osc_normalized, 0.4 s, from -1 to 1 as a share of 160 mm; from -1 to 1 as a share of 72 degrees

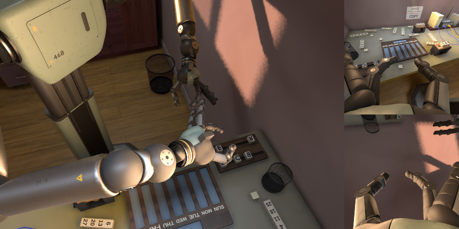R 643 47 423, 23 86 -45, -92 35 19, 36, tips 0 -38 145, 23 103 128, 0 16 147, -23 103 128. L 430 204 258, 52 -77 -37, -83 -55 -1, 38, tips 0 39 145, 23 -103 128, 0 -17 147, -23 -103 128. Base. Camera 743 -308 974, -36 48 -80, 80 60 0

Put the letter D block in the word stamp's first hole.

[0.154, 0.180, -0.312, 0.110, 0.394, -0.242, 0.43, 0.000, 0.000, 0.000, 0.000, 0.000, 0.000, 0.000, 0.000, 0.000, 0.000, 0.000, 0.000, 0.084, 0.540, 0.097, -0.025, -0.016, 0.194, 0.40, 0.000, 0.000, 0.000, 0.000, 0.000, 0.000, 0.000, 0.000, 0.000, 0.000, 0.000, 0.000, 0.000, 0.000, 0.000]
